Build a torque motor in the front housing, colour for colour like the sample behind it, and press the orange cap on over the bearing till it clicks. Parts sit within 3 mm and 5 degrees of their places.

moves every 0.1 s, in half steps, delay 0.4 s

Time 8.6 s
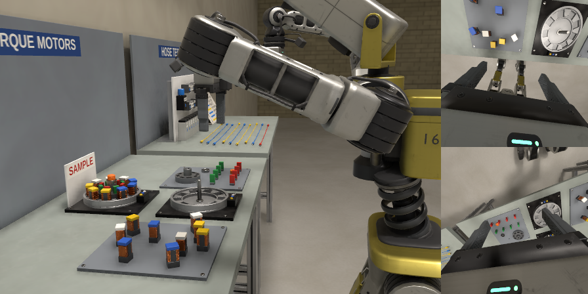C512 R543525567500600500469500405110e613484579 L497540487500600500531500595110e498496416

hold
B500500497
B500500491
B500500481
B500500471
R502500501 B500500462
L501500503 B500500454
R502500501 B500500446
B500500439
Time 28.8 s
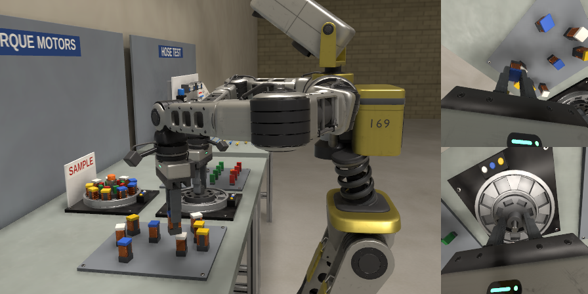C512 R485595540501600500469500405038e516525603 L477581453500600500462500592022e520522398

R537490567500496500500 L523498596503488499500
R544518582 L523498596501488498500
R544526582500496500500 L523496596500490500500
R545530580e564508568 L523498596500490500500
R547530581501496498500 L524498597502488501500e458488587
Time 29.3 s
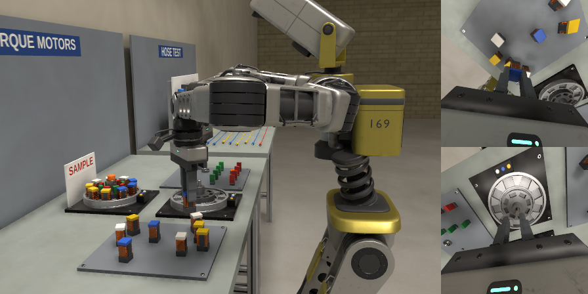C512 R488579545500600500471500404021e522518612 L484580479500600500453500588022e504518413

R545530580 L525498595502488501500e466486590
R545530579500496500500 L521498594500490500500
R543530573 L521502587500490500500
R537528567500498500500 L520506578502490501500
R529524552501498498500 L514512559502492501500
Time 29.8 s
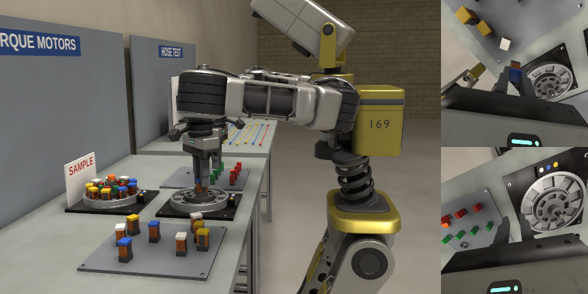C512 R500586567500600499474499404021e540521630 L490580505500600500444500583022e491515436

R520518536 L509514543500492500500
R511510518502498501500 L503510522
R504506506 L502504507
R500502500
hold
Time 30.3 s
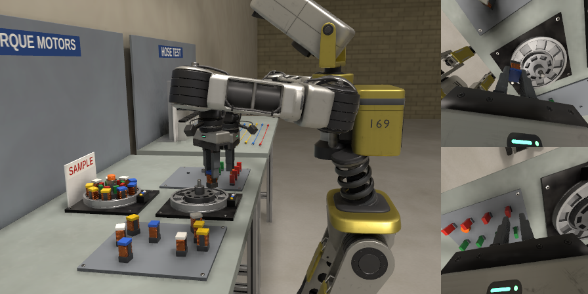C512 R510594585500600499476499403021e557525639 L495582525500600500436500577022e487516456

hold
hold
R500502500500494500500 L498510499
R500504500500488500500 L498522499
R500508500501488498500 L500532500
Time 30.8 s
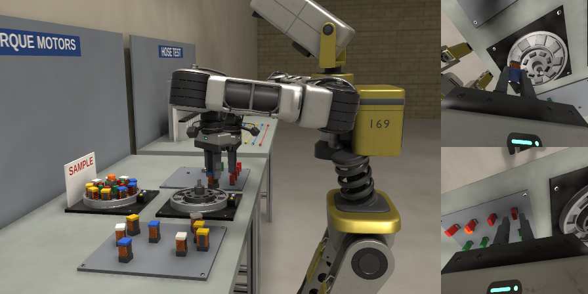C512 R510595586500600500477500403021e558525639 L495583527500600500435500576022e487516457

R497512501500490500500 L500538500
R499520502500494500500 L500536500
R500524500 L500530500
R501522498 L502524501
R500518500 L500518500
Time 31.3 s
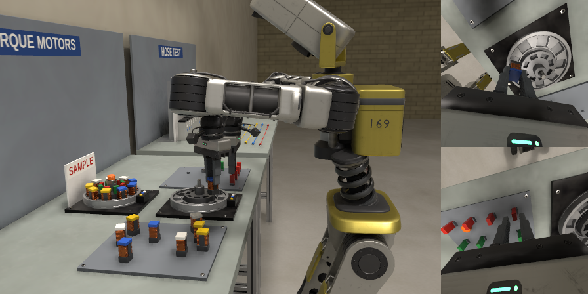C512 R510596586500600500485500401021e557526639 L495590527500600499435501576022e487520457

R500514500 L500514500
R500508500500500500479 L500512500
L500508500
L500504500
L500502500
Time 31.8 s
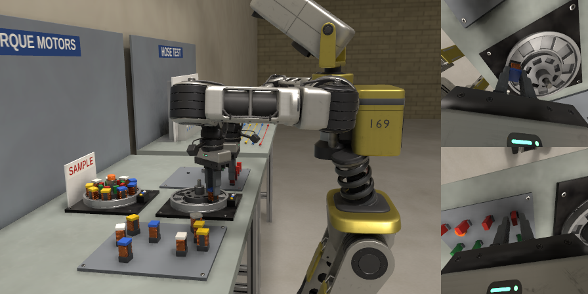C512 R510602586500600500486500401021e556528638 L495596527500600500435500576022e487523458

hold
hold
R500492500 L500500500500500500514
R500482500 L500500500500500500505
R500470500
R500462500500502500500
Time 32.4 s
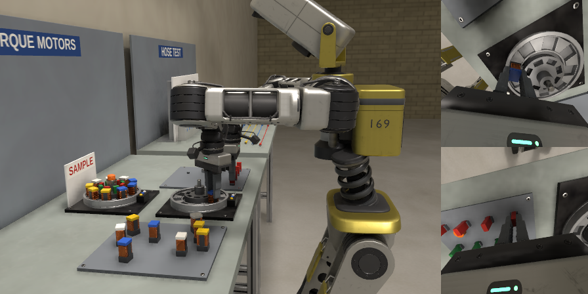C512 R510602586500600500486500401009e556528638 L495597527500600500435500576022e487524458

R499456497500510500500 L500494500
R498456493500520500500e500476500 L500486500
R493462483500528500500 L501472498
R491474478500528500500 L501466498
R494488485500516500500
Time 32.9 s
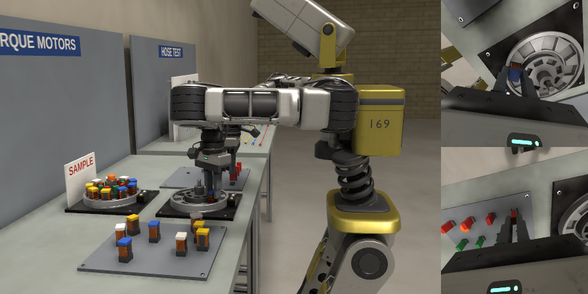C512 R510594586500600500483500402002e557525639 L495597527500600500435500576027e487524458

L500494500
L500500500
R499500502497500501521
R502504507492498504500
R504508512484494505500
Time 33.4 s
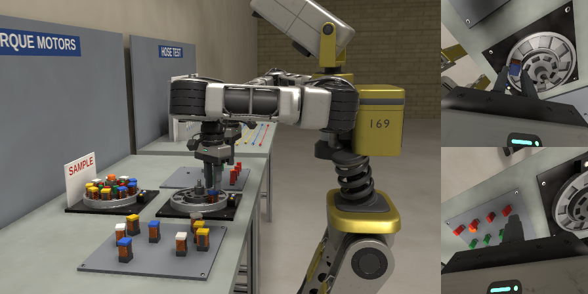C512 R509588583500600500466500406000e554522638 L495592527500600500435500576027e487521457

R506512519474490508500
R506516525469490511500
R507520523469490511500
R506522519469490511500
R503518516474492508500
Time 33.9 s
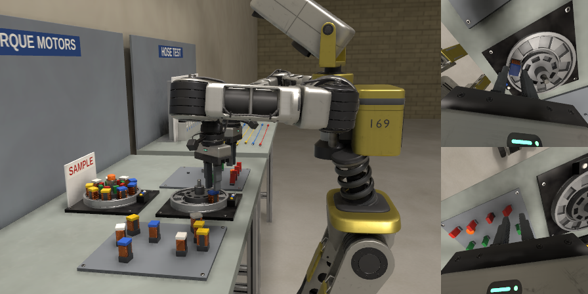C512 R510589585496599488470488405021e563524641 L495592527500600500435500576027e487521457

R501512511481494506500
R501506504491496503500
R502504501
hold
R500502500500500500500
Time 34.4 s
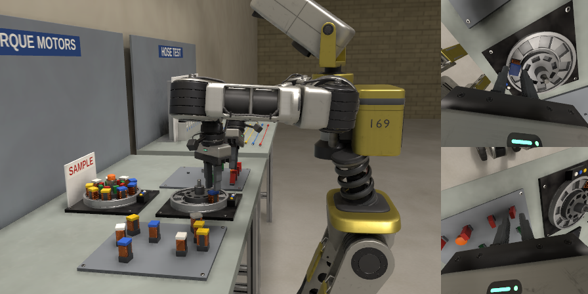C512 R511594590490593464479462410021e579528643 L495592527500600500435500576027e487521457

hold
hold
hold
R500506500499498502500
R501514498499494502500
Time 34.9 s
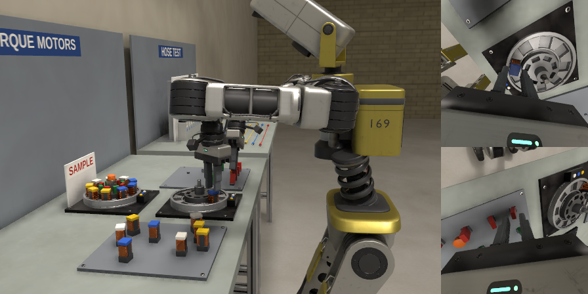C512 R511595590490592462480461410021e579528643 L495592527500600500435500576027e487521457

R500520494497494501500
R499524491
R499524491500498500500
R499520491
R498514493
R499508497
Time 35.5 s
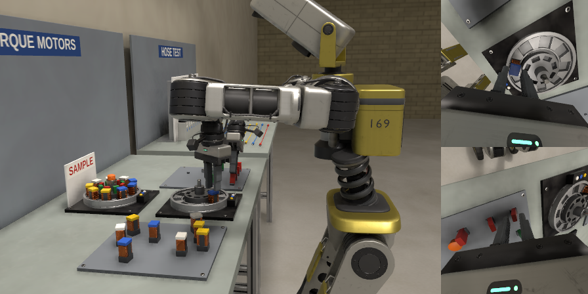C512 R511599589490591461484459410021e578529643 L495592527500600500435500576027e487521457

hold
hold
R500500500500500500479
hold
hold
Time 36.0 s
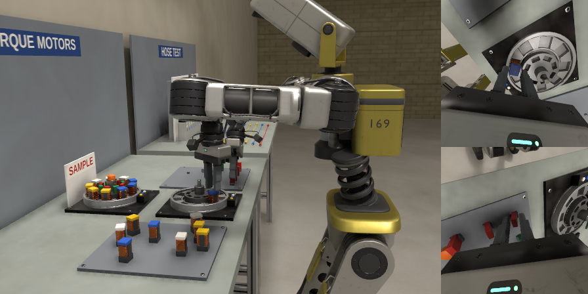C512 R511602588490592461484460410021e576530643 L495592527500600500435500576027e487521457

hold
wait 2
R500490500 L498494493500496500506
R500480500 L497486484500492500500
R500468500 L494484473500488500500
R501460498 L492490461500486500500
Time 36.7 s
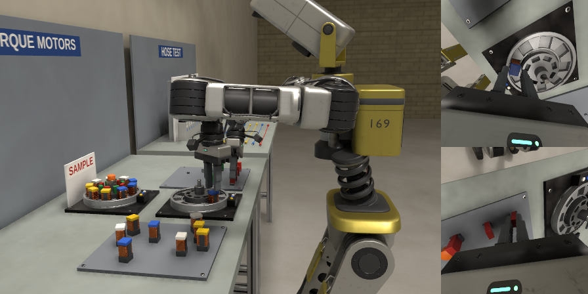C512 R511602588490592461484460410009e576530643 L495592527500600500435500576027e487521457

R499454497503508499500 L488496454500484500500
R494454494504520499500 L487498449500484500500
R489462482507528498500 L488498447500484500500
R487472470508534496500 L488500447500484500500
R484484461508536494500 L488500447500486500500
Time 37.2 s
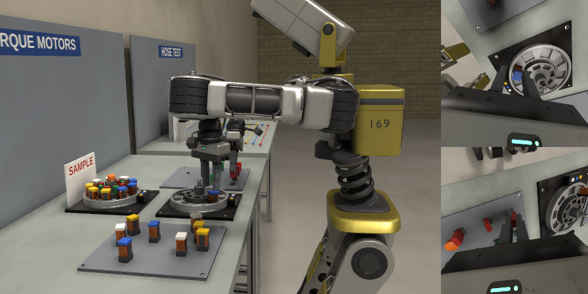C512 R510593588490592462482461410009e578528643 L493589519500600500427500569033e488519449

R482490458508538494500e446486490 L488500447500486500500
R481494456508538496500e439484488 L488500447500484500500
R481496456508538496500e434486484 L488500447500484500500
R483496456506538494500 L488500447498484499500
R485494457507538492500 L488500447498484499500
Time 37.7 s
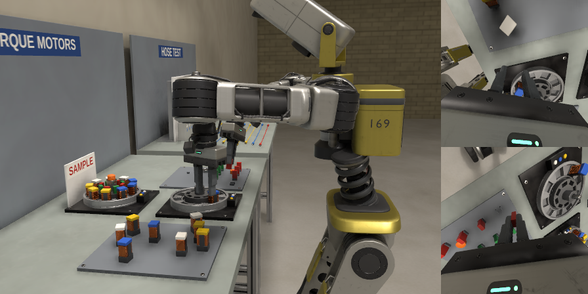C512 R507587580483595473454468417009e569526642 L490589505500600500418500558033e491519434

R483494456507538492500 L488500447500486500500
R484494454506538494500 L486500447500486500500
R486494455504538493500 L488500447500484500500
R485496457503538491500 L488500447500484500500e530498461
R485496457503538491500 L487500449500484500500
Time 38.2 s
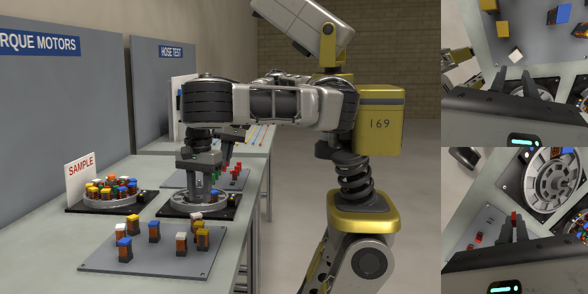C512 R502585568482597486426477436009e550523636 L487589491500600500411500545033e498520421

R486496453503536491500 L486500449500484500500
R486494453503536491500 L488500447498486499500
R486494455503538492500 L488500447498486499500
R486496455501538492500e458490450 L488502447500484500500
R486500453499536489500 L488504447500484500500
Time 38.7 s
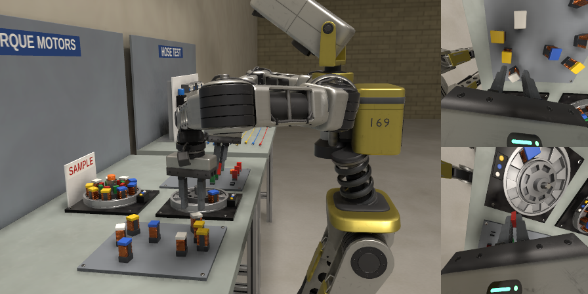C512 R498584556487599496407486465009e533520624 L483589477500600501405500531033e506520409

R487506458499536489500 L489506452500484500500
R489510463499536491500 L489510458499486502500
R492510472498532493500 L492512468499488502500
R494508479499524496500 L495510477500490500500
R497506489499512497500 L497508491
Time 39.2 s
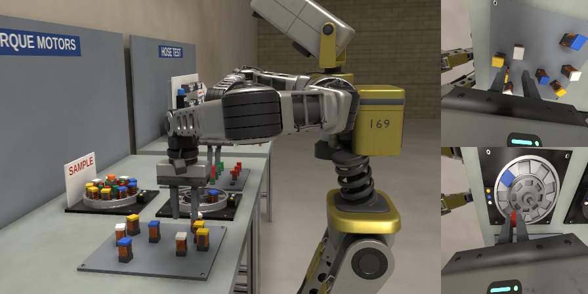C512 R494584543496600500400496499009e521519610 L480589463500600500402500518033e515523401

R499506496
hold
R499500502500500500500 L500500500
hold
hold
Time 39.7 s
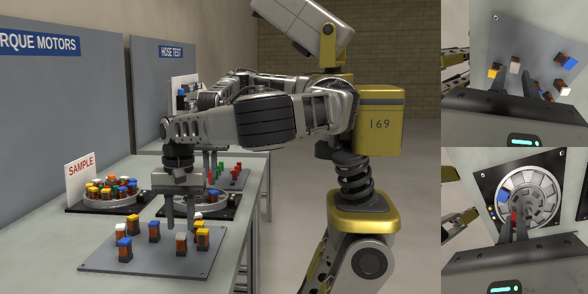C512 R493586538500600500401500517009e518521606 L479592458500600500401500511033e518524398

R500508500 L500508500
R502518501 L500516500e497496503
R502526501 L500522500
R502526501 L500524500500502500500
R501524498 L502524501
R501524498 L500520500
R500520500 L500514500
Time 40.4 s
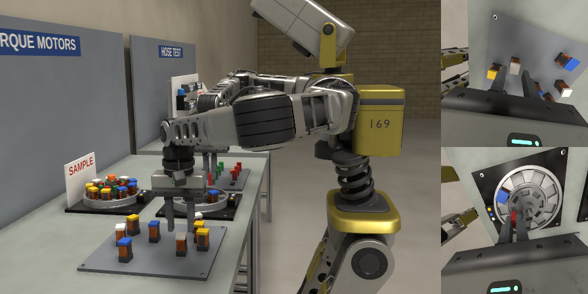C512 R493589539500600500401500517009e518523606 L479594458500600500401500511033e518524399

R499516502 L500508500500500500467
R500516500 L500504500
R500514500
R500510500
R500508500
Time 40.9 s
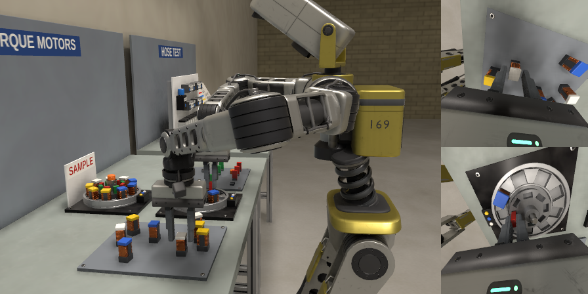C512 R493595539500600500401500517009e517526605 L479599457500600500401500512033e517525399

hold
hold
hold
R500500500501500498514 L500488500
R500500500501500498506 L500472500
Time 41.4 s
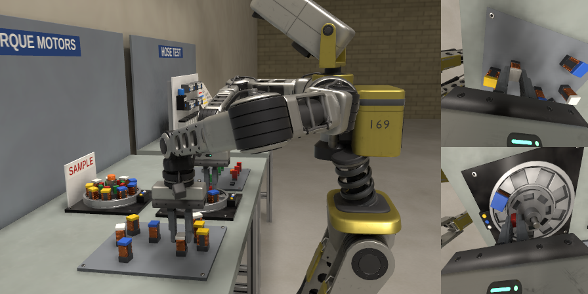C512 R493598539500600499401500517009e517527605 L479599457500600500401500512022e517525399

L499454502500506500500
L500442506500510500500
R500494500 L499444521500516500500
R500484500 L499454540500520500500
R500468500 L499470559500520500500
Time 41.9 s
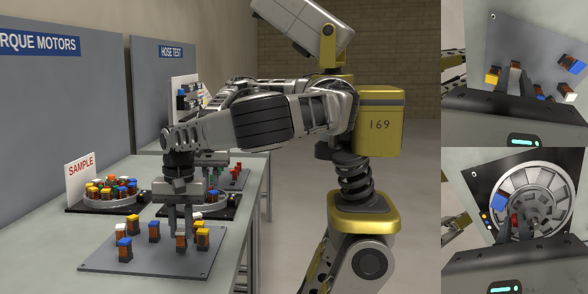C512 R493598539501600500401501517015e517527605 L479594458500600500401500513022e518524399

R501454504500502500506 L500484570500520500500
R506448521500510500500 L501492572500520500500e449482551
R510452539500520500500 L501492572500520500500
R516472560500528500500 L499492573500520500500
R519494574500532500500 L499494573500522500500
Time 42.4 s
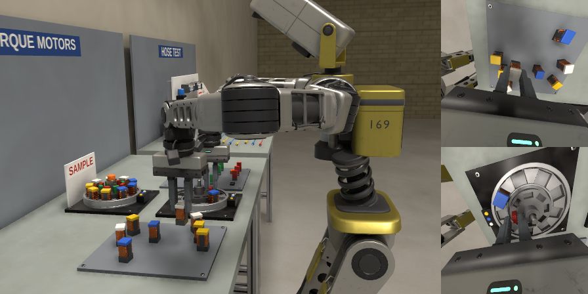C512 R493592539500600500401500517021e518524606 L479584469500600500405500530022e510520405

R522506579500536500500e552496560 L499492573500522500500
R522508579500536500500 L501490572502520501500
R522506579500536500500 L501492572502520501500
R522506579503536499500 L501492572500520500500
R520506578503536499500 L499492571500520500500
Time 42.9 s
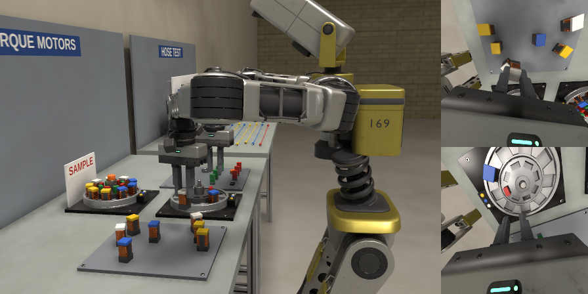C512 R498586555500600500409500542021e528520620 L479582489500600499412501548022e498517421

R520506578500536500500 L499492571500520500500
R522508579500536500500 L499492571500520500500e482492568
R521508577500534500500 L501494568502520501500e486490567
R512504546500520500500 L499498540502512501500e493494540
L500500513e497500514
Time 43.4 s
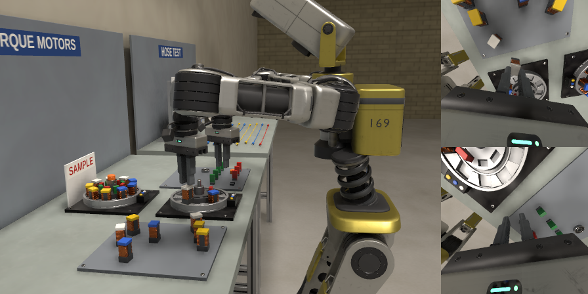C512 R503587576500600500428500570021e546522634 L479580508500600500423501563000e490516438

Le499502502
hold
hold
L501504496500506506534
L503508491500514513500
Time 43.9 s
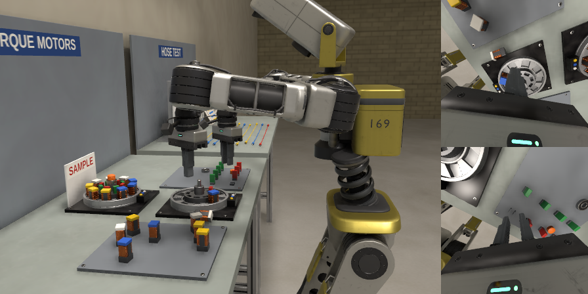C512 R506588586500600500440500580021e556523638 L479579518500600500429500570000e489515447

L506512487501520517500
L507516485500522519500
L508518482501524522500
L511520480502524524500
L512520483505524523500
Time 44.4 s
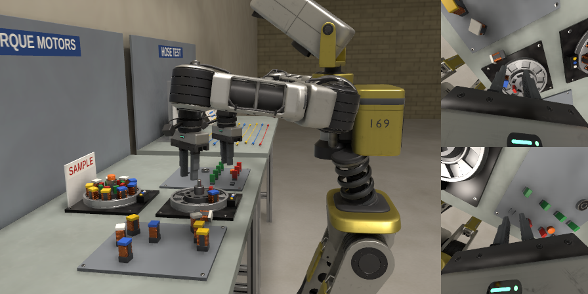C512 R506588586500600500440500580021e556523638 L479581516492600501436495576034e489514445

L510518482506524521500
L510518482506524521500
L512520483508524522500
L514520484508524520500
L513518485510526520500
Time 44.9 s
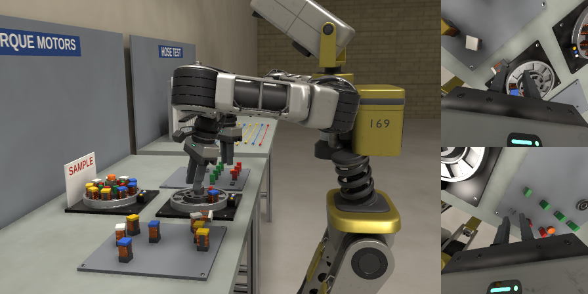C512 R506588586500600500440500580021e556523638 L482586511473596508457481588034e491515438

L511518487513526519500
L513520485513524519500
L513520487513524519500
L513522492513524517500
L509522499516524516500
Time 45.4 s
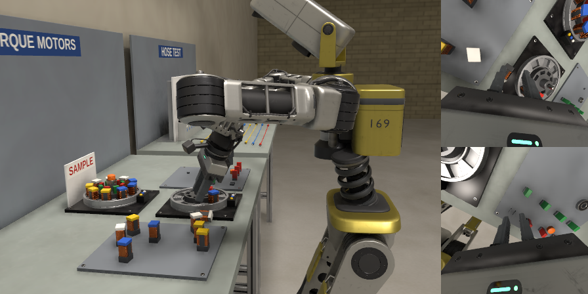C512 R506588586500600500440500580021e556523638 L485591507459588524483467593034e494520427

L507522504516524516500
L506518506515522513500e532542460
L503512505512516508500e543562460
L499508502507508504500e536554468
Le517526487
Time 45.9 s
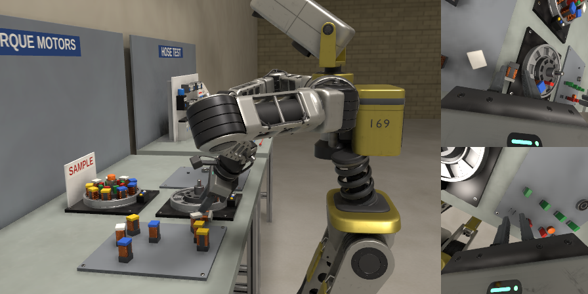C512 R506588586500600500440500580021e556523638 L488597506453576545510454588034e501529415

hold
hold
hold
L501506503e506520500
L500512506e513540498
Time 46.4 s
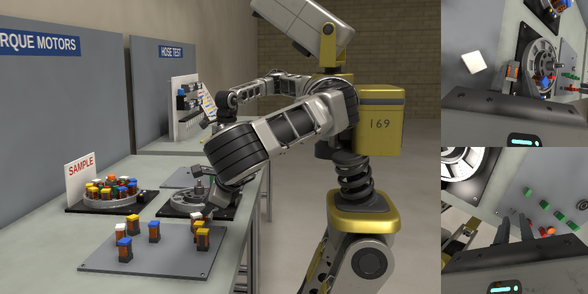C512 R506588586500600500440500580021e556523638 L488599507454571553519450584034e508539409

L499518508e517550499
L501518511e521556501
L501516511e521552501
L500512506e519540500
L501508504e515528501
Le510518501
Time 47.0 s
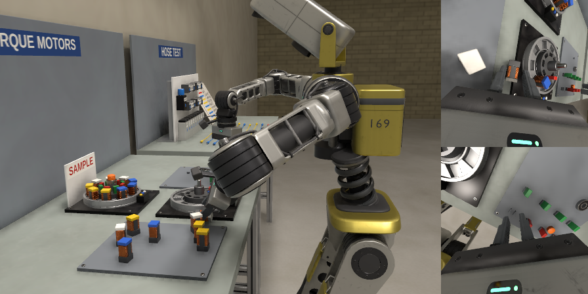C512 R506588586500600500440500580021e556523638 L489602508454572552519450585034e511549409

L499502502
hold
hold
L500500500499500502466
hold
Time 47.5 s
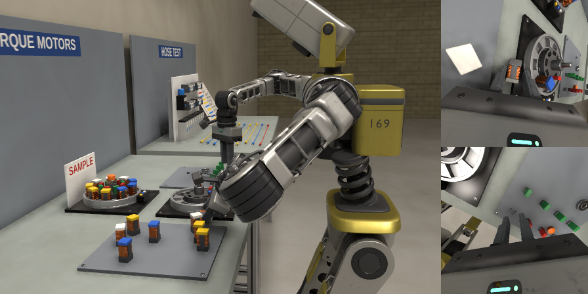C512 R506588586500600500440500580021e556523638 L489604509454571552519450585034e514555409

hold
hold
hold
hold
L501492498
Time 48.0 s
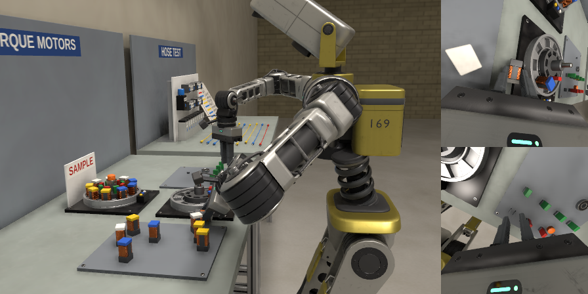C512 R506588586500600500440500580021e556523638 L488604509453571552519450585025e514556409

L499484497
L495474496
L493466496501500498500
L492462497498496493500
L492460499494492487500
L496462501492490480500
L496462501489486475500
L493462496490484473500
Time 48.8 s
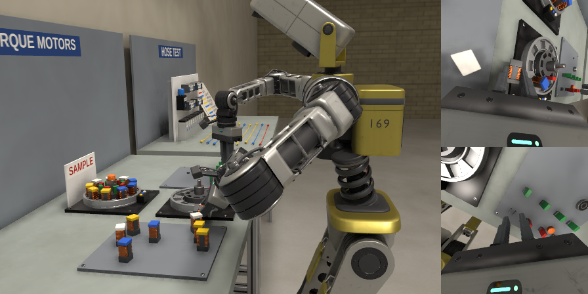C512 R506588586500600500440500580021e556523638 L488598508454572552518450585025e513552408

L492464491491484472500
L490474480492486472500
L489484469492486472500
L487492462495484471500
L487498462497484472500
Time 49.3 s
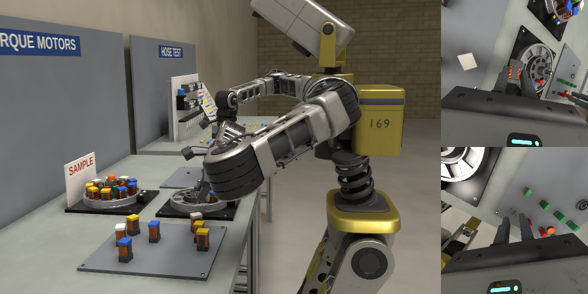C512 R506588586500600500440500580021e556523638 L486588508465584540498456590025e505545414

L488500460497484472500
L488500460498486470500
L488500460499486470500
L488500460501484471500
L489500463503484472500
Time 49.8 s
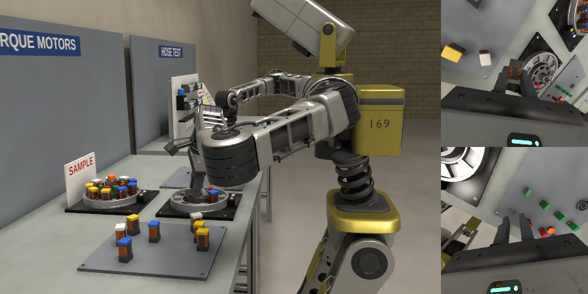C512 R506588586500600500440500580021e556523638 L483585499484593532474465590025e507540411

L489498465503486472500
L489498463503486472500
L487498462506484470500
L487498464508484471500
L487498464507484473500
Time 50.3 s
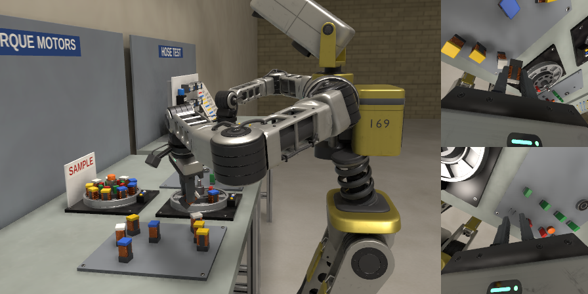C512 R506588586500600500440500580021e556523638 L480585489506594533453474584025e510539407

L489498465509486473500
L488502466511486472500
L491512472511484472500
L494522481513484475500
L497532491513486475500
